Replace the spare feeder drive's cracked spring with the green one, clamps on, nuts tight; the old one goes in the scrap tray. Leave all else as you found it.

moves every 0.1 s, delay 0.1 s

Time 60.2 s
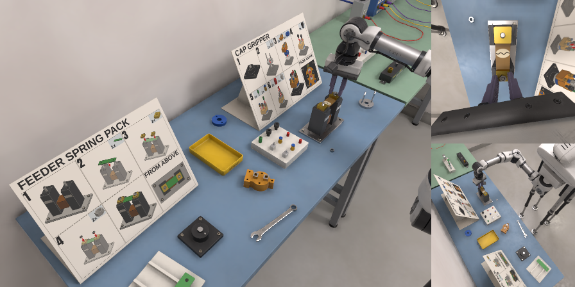C544 R604682502501600500434500575020e669638441

R500500500500559501500e499485494
R500500500499560500500e499490496
R500499500500560500500e500498499
R500500500500560500500
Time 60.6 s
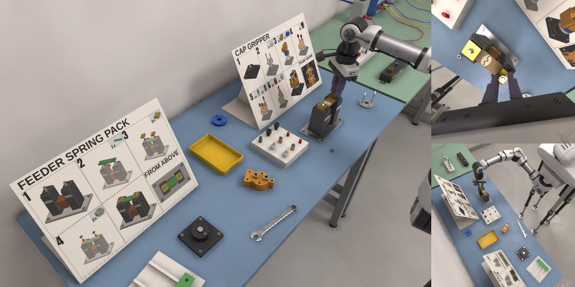C544 R603682502500600500511500599020e668635440

R500500500500559500500e501502500
R500499500500559500500
R500501500500559500500e500499499
R500500500500560500500e501503501
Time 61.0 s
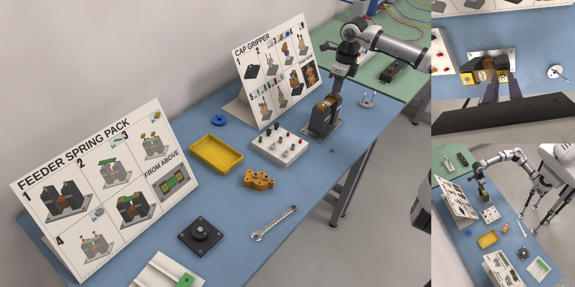C544 R604682502500600500580500560020e668634440

R500500500500560500500
R500500500500560500500e500500500
R500500500500554500500e500503501
R500500500500544500500
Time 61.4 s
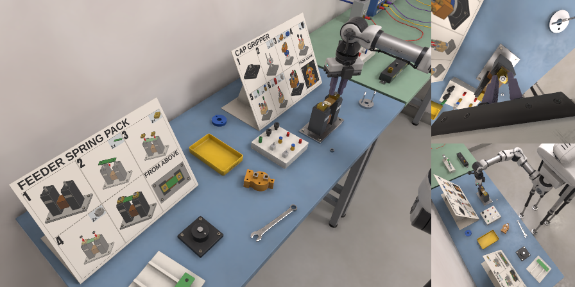C544 R604682502500600500599500483020e668635440

R500500500500529500500
R500500500500514500500
hold
hold
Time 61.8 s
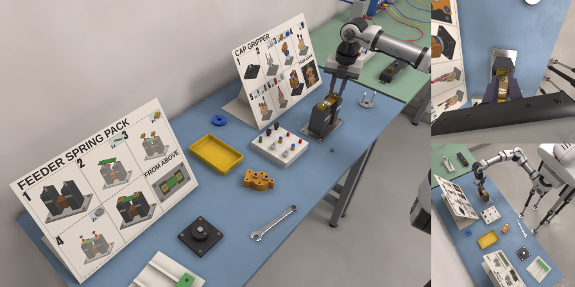C544 R604682502500600500591500458020e668634440

hold
R500500500500500500480
hold
hold
hold
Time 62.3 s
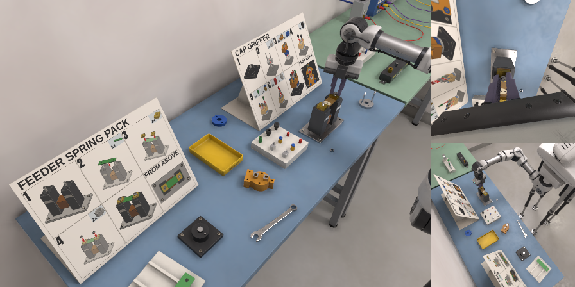C544 R604682502500600500591500458012e668634440

hold
hold
R500500500500494500500
R500500500500484500500
R500500500500470500500
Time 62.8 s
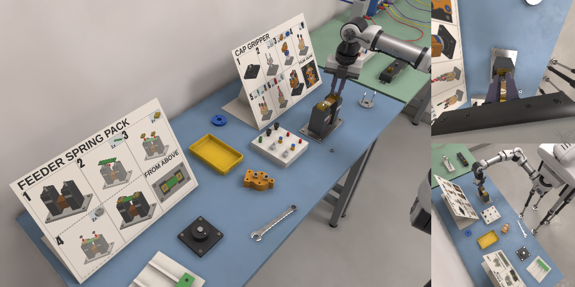C544 R604682502500600500594500467012e668635440

R500500500500457500500
R500500500500448500500
R500500500500444500500
R500500500500443500500
